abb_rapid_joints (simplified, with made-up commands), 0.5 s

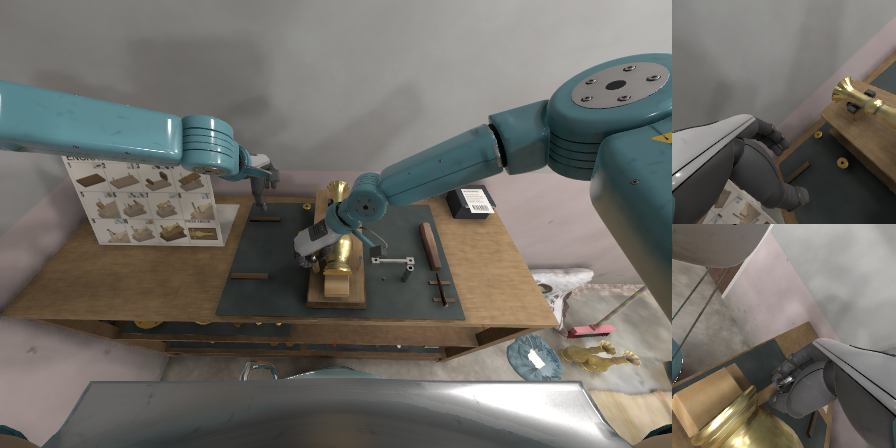R joints 102 13 -126 101 110 -17 -36, 374 52 174, 14 5 -99, -24 97 2, 9, tips 15 33 125, 25 61 126, 6 54 123. L joints 114 39 -123 115 56 -58 88, 499 167 262, -1 0 -100, -100 1 1, 60, tips 15 -9 124, 24 -84 125, 6 -84 125. Torso joints 415. Base. Head 0 52. Camera 111 0 644, 61 0 -79, 0 -100 0
T_ROB_R: MoveAbsJ [102.0,12.5,-125.7,101.2,109.9,-17.4,-36.0], v10, fine, tool0;
T_ROB_R: g_MoveTo 9.3;
T_ROB_R: Set_thumb [14.6,33.2,124.7];
T_ROB_R: Set_index [24.9,61.3,125.9];
T_ROB_R: Set_middle [6.3,53.6,123.5];
T_ROB_L: MoveAbsJ [114.0,39.2,-123.1,114.6,56.4,-58.1,88.4], v10, fine, tool0;
T_ROB_L: g_MoveTo 59.9;
T_ROB_L: Set_thumb [14.9,-9.2,124.2];
T_ROB_L: Set_index [24.0,-84.3,125.3];
T_ROB_L: Set_middle [6.1,-83.9,125.2];
Set_torso [415.0];
Set_base [0.0,0.0,0.0];
Set_head [0.0,52.1];

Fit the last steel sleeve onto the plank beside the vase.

T_ROB_R: g_MoveTo 27.1;
T_ROB_R: Set_thumb [14.5,25.4,124.6];
T_ROB_R: Set_index [24.3,68.7,125.9];
T_ROB_R: Set_middle [6.3,66.5,124.9];
T_ROB_L: g_MoveTo 59.5;
T_ROB_L: Set_thumb [14.8,-9.3,124.2];
T_ROB_L: Set_index [24.1,-84.5,125.3];
T_ROB_L: Set_middle [6.2,-83.7,125.2];
Set_base [-0.1,0.0,0.0];
